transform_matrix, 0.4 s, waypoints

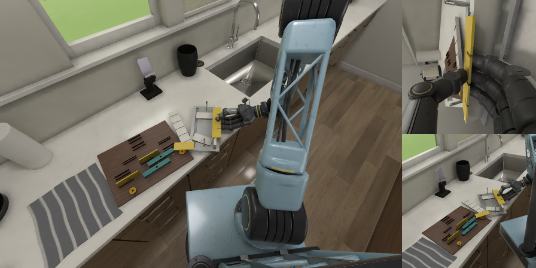R 544 34 990, 15 90 -42, -7 -41 -91, 0, tips 0 -13 175, 30 9 177, 0 9 177, -30 8 177. Camera 11 196 1677, 55 -6 -83, -11 -99 0
matrix: 0.986 -0.066 0.152 0.544 -0.166 -0.412 0.896 0.034 0.004 -0.909 -0.418 0.990; gripper: 0.000; thumb: 0.000 -0.013 0.175; index: 0.030 0.009 0.177; middle: 0.000 0.009 0.177; ring: -0.030 0.008 0.177

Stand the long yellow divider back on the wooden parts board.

matrix: 0.993 -0.024 0.120 0.542 -0.112 -0.571 0.813 0.043 0.049 -0.821 -0.569 1.060; thumb: 0.000 0.014 0.160; index: 0.030 -0.004 0.172; middle: 0.000 -0.003 0.172; ring: -0.030 -0.004 0.172
